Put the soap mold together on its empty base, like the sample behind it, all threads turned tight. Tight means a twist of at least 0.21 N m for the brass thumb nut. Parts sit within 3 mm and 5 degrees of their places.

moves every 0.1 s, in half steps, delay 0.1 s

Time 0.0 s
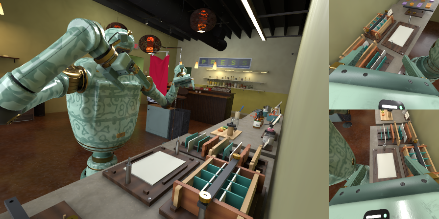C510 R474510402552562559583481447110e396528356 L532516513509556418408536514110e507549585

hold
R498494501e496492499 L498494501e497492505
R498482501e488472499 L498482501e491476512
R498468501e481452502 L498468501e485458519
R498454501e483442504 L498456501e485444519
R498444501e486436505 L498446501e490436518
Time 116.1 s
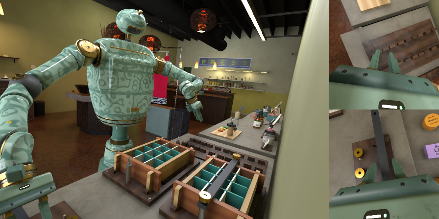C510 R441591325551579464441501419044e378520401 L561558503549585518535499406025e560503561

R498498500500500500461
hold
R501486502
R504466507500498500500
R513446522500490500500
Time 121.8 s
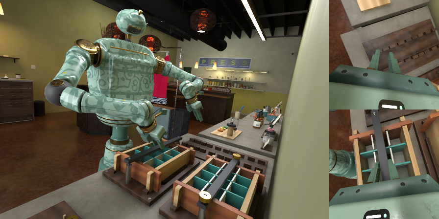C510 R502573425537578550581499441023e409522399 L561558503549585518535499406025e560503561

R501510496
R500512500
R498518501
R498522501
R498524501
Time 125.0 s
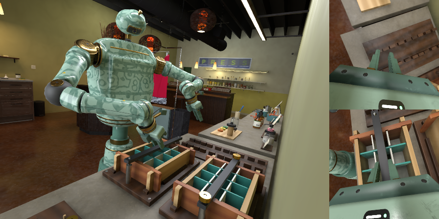C510 R502573425537578550581500441023e409522399 L561558503549585517535499406025e560503561

R500504502
R501502494
R501502496
R500506502
R499508504
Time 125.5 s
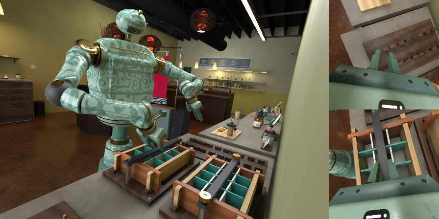C510 R502575425537578550581500441023e410522400 L561558503549585518535499406025e560503561

R498506501
hold
hold
hold
R500504500498500501516
hold
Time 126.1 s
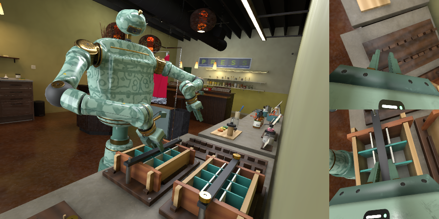C510 R502576425537578550580500441023e409523400 L561558503549585518535499406025e560503561

hold
hold
R498494500500500500500
R497470495500504500500
R495444486500510500500
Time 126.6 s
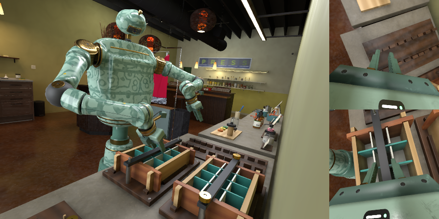C510 R502575425537579549580500440039e410522400 L561558503549585518535499406025e560503561

R491438469500522500500
R484448453500532500500
R477466439500538500500
R475480432500540500500
R474494428502540500500
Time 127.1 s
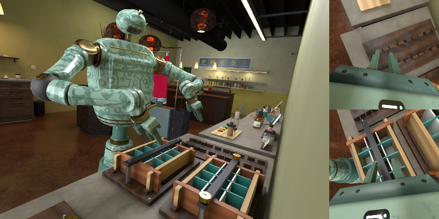C510 R498563414548579538563500422039e401517396 L561558503549585518535499406025e560503561

R472504428500538500500
R472512428500538500500e455506508
R471516430500540500500
R471520430500540500500
R471520430498540500500
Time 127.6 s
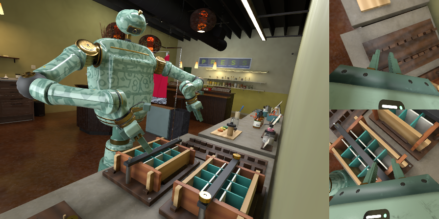C510 R490565393559579518528501404039e387517397 L561558503549585518535499406025e560503561

R471524430498538500500
R471526432500538500500
R471524430500540500500
R471522430500540500500
R469520429498538500500
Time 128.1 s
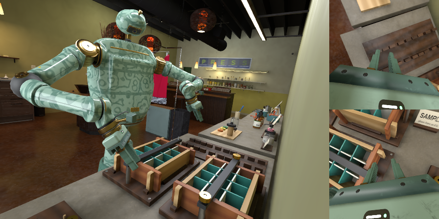C510 R484571376562579499497501400039e382518399 L561558503549585518535499406025e560503561

R467518431498538500500
R467512429500540500500
R467510429500540500500
R467506429498540500500
R467504429498538501500
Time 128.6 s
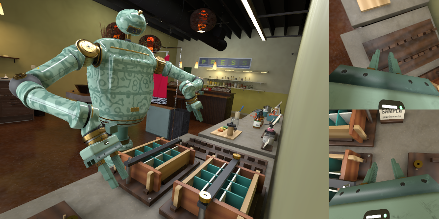C510 R476575357558578477462501408039e379519400 L561558503549585518535499406025e560503561

R465502428500538502500
R465504428500540500500
R467508431500540500500
R468514435498536500500
R475524449498530500500
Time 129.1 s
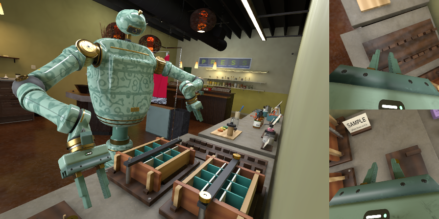C510 R466577337545579458430502428039e383521401 L561558503549585518535499406025e560503561

R482536465498522501500
R490534481500514502500
R496524493
R498512500
hold
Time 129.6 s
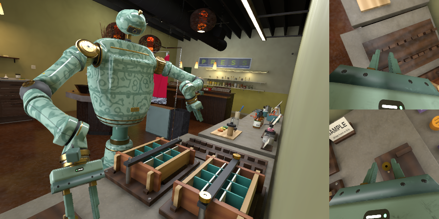C510 R464584332540579453423501437039e387525402 L561558503549585518535499406025e560503561

hold
hold
R500516498
R501532496499500498500
R500542498
R498540500
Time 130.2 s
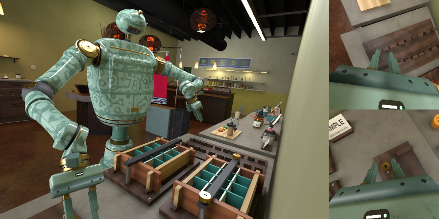C510 R464588331540578453423501437039e388526403 L561558503549585518535499406025e560503561

R500532502
R498522501
R500510502
hold
hold
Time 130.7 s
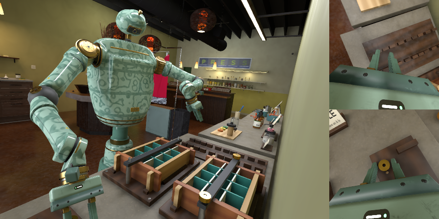C510 R464595331541578452423501437039e391529404 L561558503549585518535499406025e560503561

R500498500500500500461
hold
hold
hold
R500496502
R501476504
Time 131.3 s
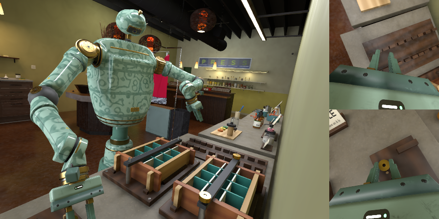C510 R464595331541578452423501437028e391529404 L561558503549585518535499406025e560503561

R504452511500498500500
R518438535500488500500
R535436562500478500500
R546448585500472500500
R553458599502468500500
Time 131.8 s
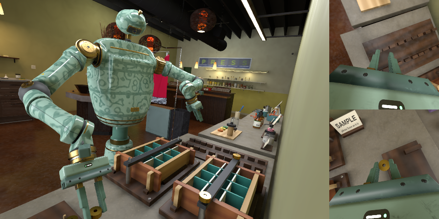C510 R469582340545578456429501429028e385525403 L561558503549585518535499406025e560503561

R555468605502466500500
R557474608500466500500
R556478610500466500500
R558480610502466500500
R558482610502466499500
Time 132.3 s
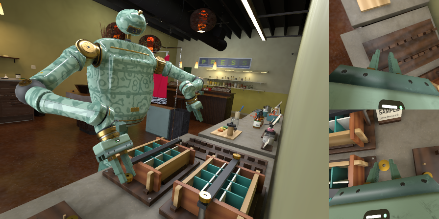C510 R482575368555578471453500412028e382524403 L561558503549585518535499406025e560503561

R556484610502466499500
R555484609500466500500
R555484609500466500500
R555484609500466500500
R555484609502468500500
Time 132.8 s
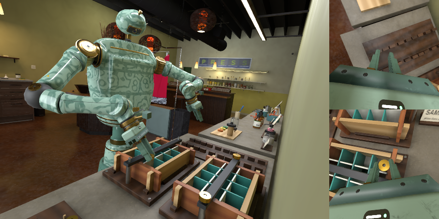C510 R497571396561578489481500402028e389526403 L561558503549585518535499406025e560503561

R555484609502468500500
R553486609500466500500
R551486608500466500500
R551486608500468498500
R553486609502468500500
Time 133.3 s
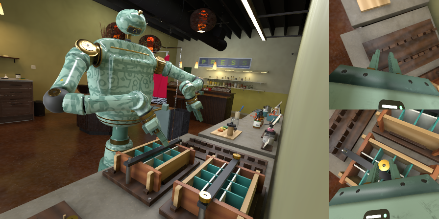C510 R512567427561579509514500401028e408530405 L561558503549585518535499406025e560503561

R551488608500468500500
R550488604500468500500
R545490597500470498500
R539496581500480500500
R529502562500488500500
